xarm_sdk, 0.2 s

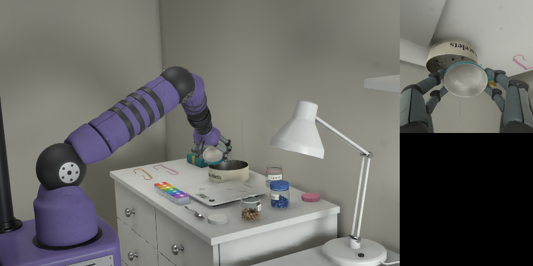R 700 411 922, 48 44 -76, -66 75 2, 70, tips 18 -45 147, 18 41 146, -18 41 147, -18 -44 146. Camera -267 -1308 1426, 46 86 -21, 88 -48 -4
arm.set_servo_cartesian([700.5, 410.7, 922.1, 178.6, 40.9, -139.7])
arm.set_gripper_position(471)
arm.move_thumb(18.2, -44.7, 146.6)
arm.move_index(18.4, 41.2, 146.5)
arm.move_middle(-18.4, 41.5, 146.9)
arm.move_ring(-18.4, -43.9, 146.5)

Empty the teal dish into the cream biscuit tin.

arm.set_servo_cartesian([676.2, 415.6, 920.5, 179.0, 32.4, -143.0])
arm.set_gripper_position(373)
arm.move_thumb(18.1, -41.7, 146.5)
arm.move_index(18.4, 33.6, 146.4)
arm.move_middle(-18.4, 33.3, 146.5)
arm.move_ring(-18.4, -33.5, 146.3)
